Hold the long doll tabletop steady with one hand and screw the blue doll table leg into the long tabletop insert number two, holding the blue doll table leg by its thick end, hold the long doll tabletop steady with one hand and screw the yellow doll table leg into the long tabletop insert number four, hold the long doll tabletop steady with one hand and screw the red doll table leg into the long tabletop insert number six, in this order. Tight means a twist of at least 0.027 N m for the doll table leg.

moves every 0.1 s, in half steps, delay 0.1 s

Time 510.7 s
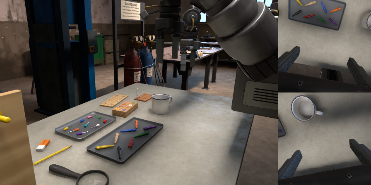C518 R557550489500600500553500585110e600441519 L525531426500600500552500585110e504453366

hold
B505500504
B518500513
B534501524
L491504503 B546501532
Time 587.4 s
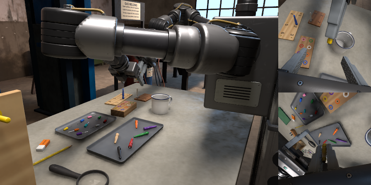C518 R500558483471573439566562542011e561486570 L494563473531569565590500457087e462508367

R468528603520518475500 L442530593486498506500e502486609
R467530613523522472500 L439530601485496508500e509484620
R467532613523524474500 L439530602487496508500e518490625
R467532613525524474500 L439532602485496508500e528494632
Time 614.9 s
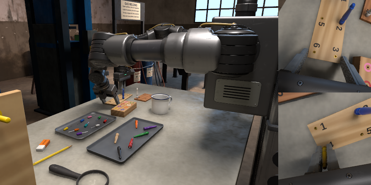C518 R477601559500600500431500427011e535513552 L465602516521585549592500461074e474522426

R500500500500614500500e501500503
R500500500500614500500
R500500500501612498500e496498499
R500500500500612500500e500496500
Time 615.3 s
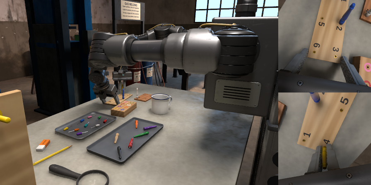C518 R477601559500600500401500489011e535514553 L465602516521585549592500462074e474523425

R500500500500612500500e500496500
R502500501500614500500e499500502
R502500501501612498500e499498497
R500500500500614500500
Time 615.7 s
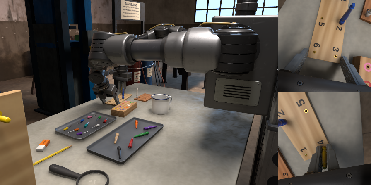C518 R477601559500600500423500563011e535514553 L465602516521585549592500461074e474522426

R501502498500614500500e501506503
R500500500500612500500e501496503
R500500500500610500500e499496496
R500500500498612499500e498500499
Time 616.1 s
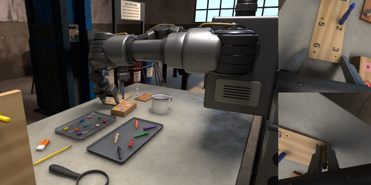C518 R477601559500600500502500600011e535514553 L465602516521585549592500461074e474522425

R500500500500612500500e499500502
R500500500500606500507
R500500500500570500500
hold
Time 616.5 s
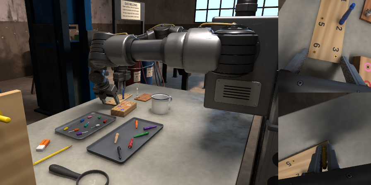C518 R477601559500600500570500572011e535515553 L465602516521585549592500461074e474522425

hold
R501500498500492500500
R501500498500454500500
R500500500500412500500e500478500
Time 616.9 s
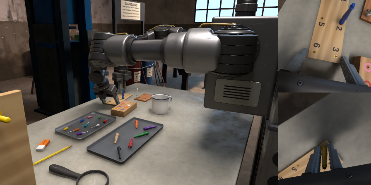C518 R477601559500600500570500571018e535515553 L465602516521585549592500461074e474522426

R500500500500386500500
R500498500500380500500
R500498500500382500500
R500498500500382500500
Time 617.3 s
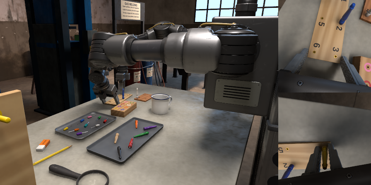C518 R477601559500600500510500600018e535511552 L465602516521585549592500462074e474522426

R500500500500382500500e499494497
R500500500500384500500e501502503
R502502501500384500500e501504503
R500500500500382500500
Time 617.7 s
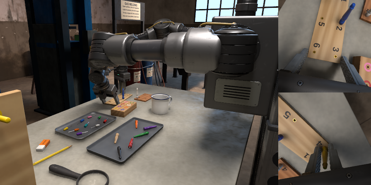C518 R477601559500600500433500574018e535509552 L465602516521585549592500462074e474522426

R499498502500382500500e500498500
R500498500500382500500e501504503
R500500500500380500500e501504503
R500500500500382500500e500500500
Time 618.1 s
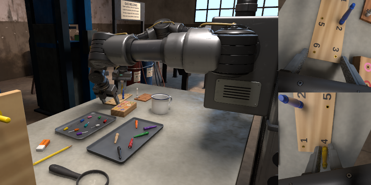C518 R477601559500600500401500490018e535509552 L465602516521585549592500462074e474523425

R500500500500382500500e501502503
R500500500500384500500
R500500500500384500500e500498500
R500498500500382500500e500500500
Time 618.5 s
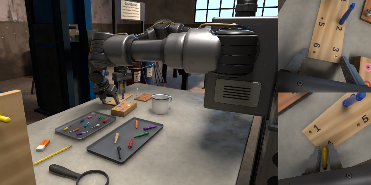C518 R477601559500600500441500419018e535508551 L465602516521585549592500462074e474522425

R500500500500382500500e501504503
R500500500500382500500e501502503
R500500500498384499500
R500500500498384499500e500498500
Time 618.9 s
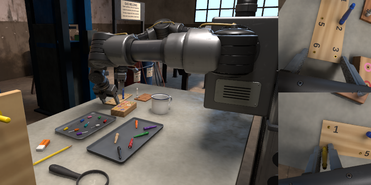C518 R477601559500600500521500402018e535509551 L465602516521585549592500462074e474522425

R500498500500382500500e501502503
R501500498500382500500e501502503
R500500500500382500500
R500500500500390500500
